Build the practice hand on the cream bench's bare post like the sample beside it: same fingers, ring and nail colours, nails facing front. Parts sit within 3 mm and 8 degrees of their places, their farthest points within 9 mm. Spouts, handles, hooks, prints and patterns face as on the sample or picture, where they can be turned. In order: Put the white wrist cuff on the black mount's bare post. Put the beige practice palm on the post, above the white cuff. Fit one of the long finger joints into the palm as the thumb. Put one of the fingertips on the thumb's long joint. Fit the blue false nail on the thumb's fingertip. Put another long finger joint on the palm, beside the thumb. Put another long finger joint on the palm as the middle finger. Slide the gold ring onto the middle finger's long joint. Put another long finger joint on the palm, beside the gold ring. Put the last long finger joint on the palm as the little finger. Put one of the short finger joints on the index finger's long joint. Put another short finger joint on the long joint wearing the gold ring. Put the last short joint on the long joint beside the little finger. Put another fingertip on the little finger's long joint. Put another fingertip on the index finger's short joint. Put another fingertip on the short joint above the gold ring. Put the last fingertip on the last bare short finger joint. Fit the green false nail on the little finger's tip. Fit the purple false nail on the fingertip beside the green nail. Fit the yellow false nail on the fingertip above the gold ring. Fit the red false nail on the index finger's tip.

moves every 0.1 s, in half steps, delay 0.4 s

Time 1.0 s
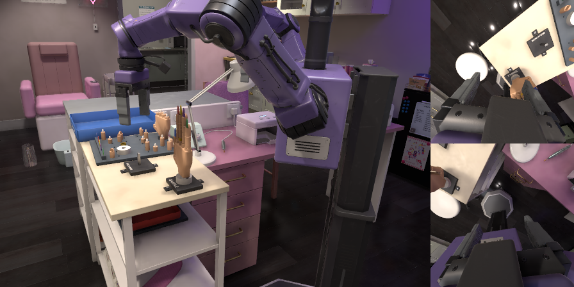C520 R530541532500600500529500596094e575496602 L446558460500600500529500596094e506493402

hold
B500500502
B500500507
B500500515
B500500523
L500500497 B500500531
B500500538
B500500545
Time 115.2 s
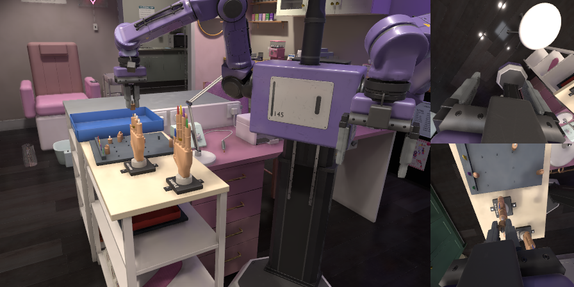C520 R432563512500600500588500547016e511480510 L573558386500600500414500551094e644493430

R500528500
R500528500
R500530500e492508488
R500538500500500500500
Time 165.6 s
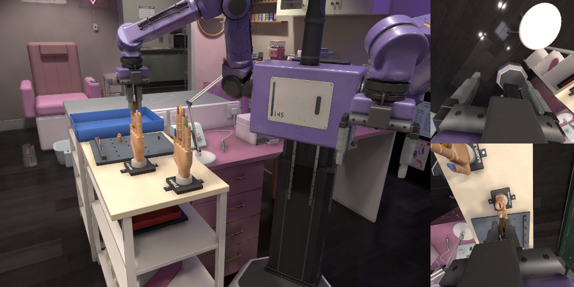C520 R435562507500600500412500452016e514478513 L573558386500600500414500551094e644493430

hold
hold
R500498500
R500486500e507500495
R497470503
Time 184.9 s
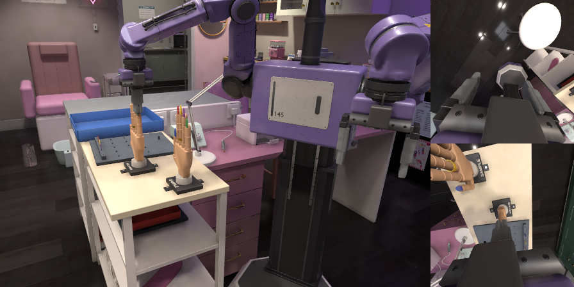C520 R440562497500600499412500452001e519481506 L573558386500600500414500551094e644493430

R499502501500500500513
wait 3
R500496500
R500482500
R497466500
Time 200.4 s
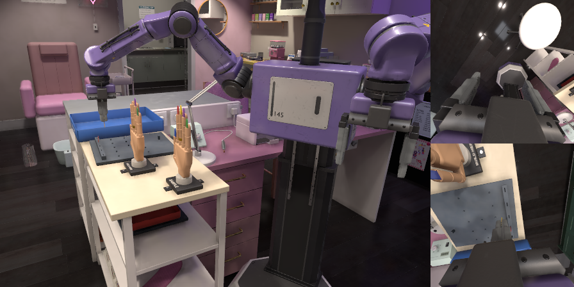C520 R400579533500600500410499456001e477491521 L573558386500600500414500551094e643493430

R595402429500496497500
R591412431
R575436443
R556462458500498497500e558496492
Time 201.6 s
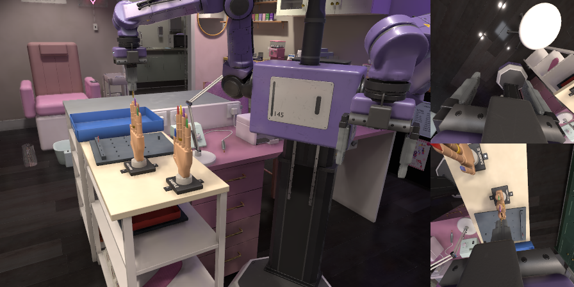C520 R434547508500600500412500453001e516478512 L573558386500600500414500551094e643493430

R500510500
R501512501
R501514501501498501500
R501516501
R501516501
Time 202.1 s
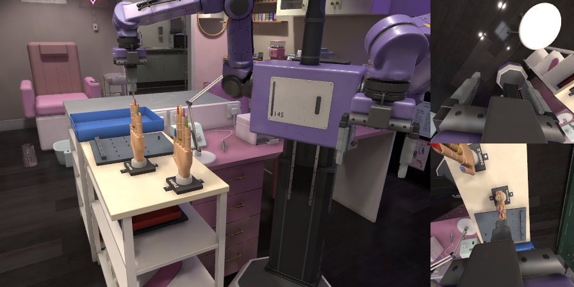C520 R434548508501600500412501453001e516478512 L573558386500600500414500551094e644493430

R500516500499498501500
R500516500
R500516500
R500516500500500500500
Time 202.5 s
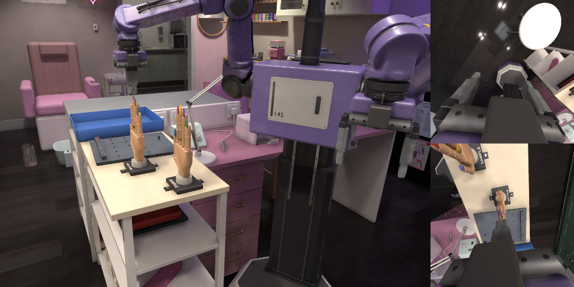C520 R434550508500600500412500452001e516478512 L573558386500600500414500551094e644493430

R500516500500502500500
R499514499
R499514499500502500500
hold
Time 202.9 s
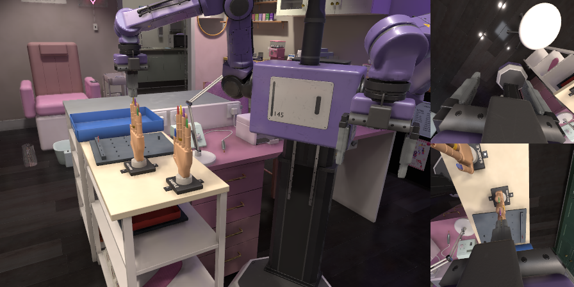C520 R434553508500600500413500451001e516479512 L573558386500600500414500551094e644493430

hold
hold
hold
R500502500500500500513
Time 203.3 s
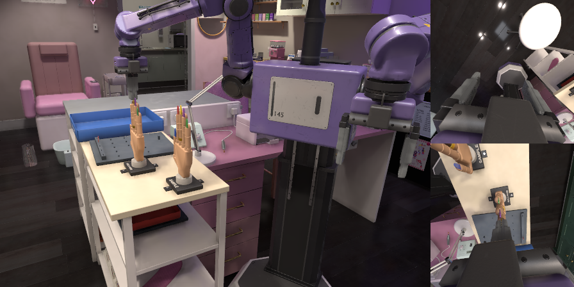C520 R434555508500600500412500452001e515479511 L573558386500600500414500551094e644493430

hold
hold
hold
R500496500
R500482500
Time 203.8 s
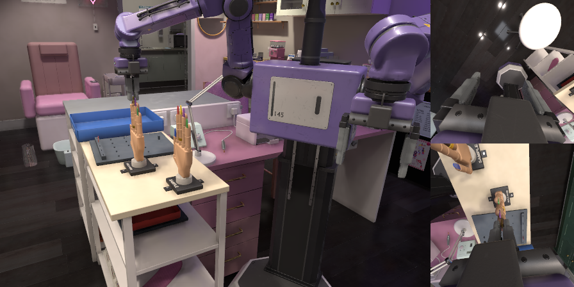C520 R434555508500600500412500452013e515479511 L573558386500600500414500551094e644493430

R497466503
R485448514e495494512
R469438529500502500500e478494518
R444454551e449496524
R423482571e425502530
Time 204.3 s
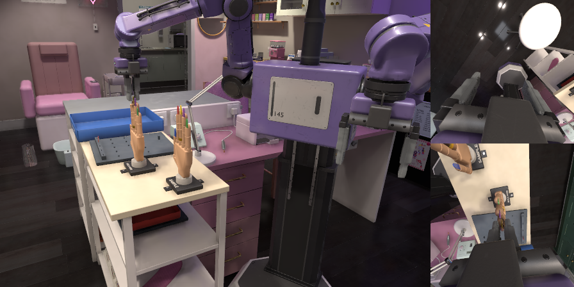C520 R434555508500600500412500452013e515479511 L573558386500600500414500551094e644493430

R411524582500502500500e408510528
R409560585500504500500e400520526
R413586580e398528522
R415602577
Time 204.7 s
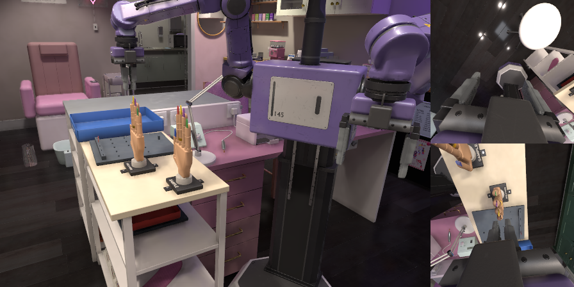C520 R430546511500600500412500452013e513478514 L573558386500600500414500551094e644493430

R419610576501502501500
R419614576501504501500
R419616576
R419616576e399568533
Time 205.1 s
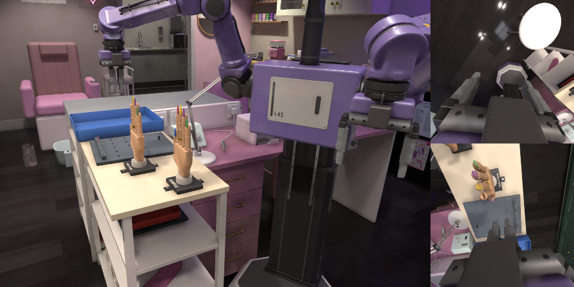C520 R416552524500600499411500454013e498480518 L572558386500600500414500551094e644493430

R419616573500502503500e402578536
R422616573500504503500
R427612567
R437604559
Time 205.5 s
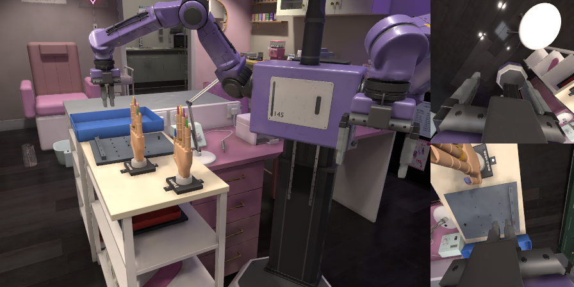C520 R403569536501600500411501455013e481487523 L573558386500600500414500551094e644493430

R453582544
R472560529
R485534514
hold
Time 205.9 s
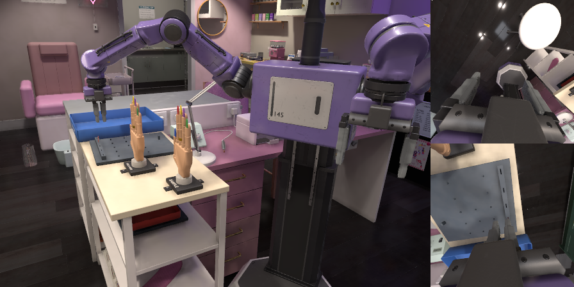C520 R391587547501600500410501456013e466500529 L573558386500600500414500551094e644493430

hold
R500502500
hold
hold
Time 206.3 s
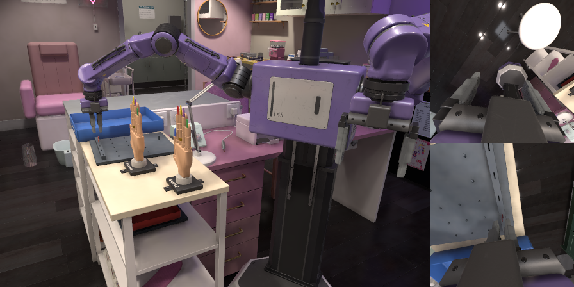C520 R385599553500600500410500457013e459509534 L572558386500600500414500551094e644493430

R501506499
R503512500501502499500
R501524501
R501532501
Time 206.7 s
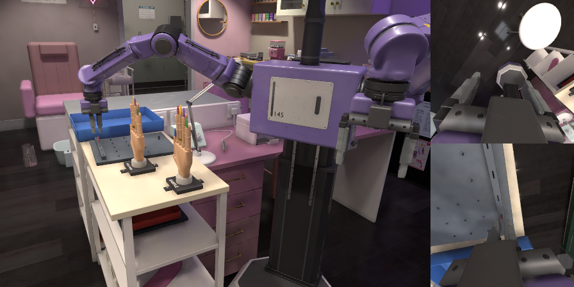C520 R384599553500600500410500457013e459510534 L573558386500600500414500551094e644493430

R500532500
R500524500
R500514500
hold
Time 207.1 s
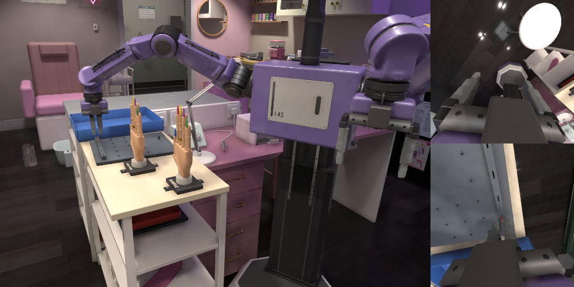C520 R385601553500600500410500457013e458511534 L573558386500600500414500551094e644493430

hold
hold
R500500500500500500496
hold
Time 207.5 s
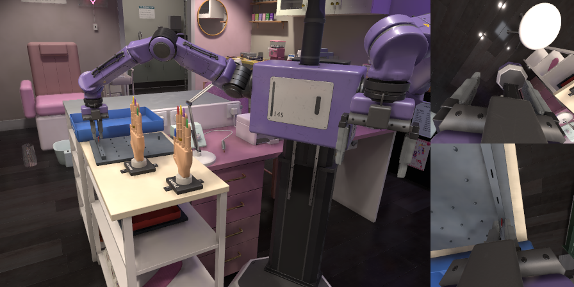C520 R384605553501600501409501458013e457513534 L572558386500600500414500551094e644493430

R500500500500500500497
hold
R501500501500500500497
hold
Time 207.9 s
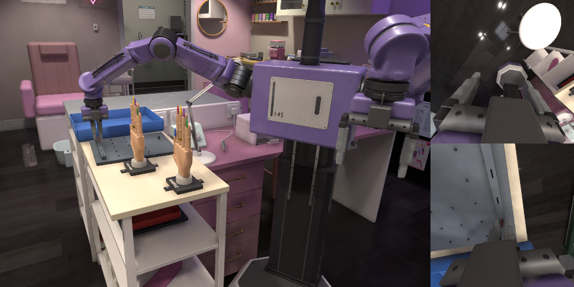C520 R384606553500600500409501458009e457513534 L573558386500600500414500551094e644493430

R501496501
R500490500
R501472499e507488493
R501448499e512476492
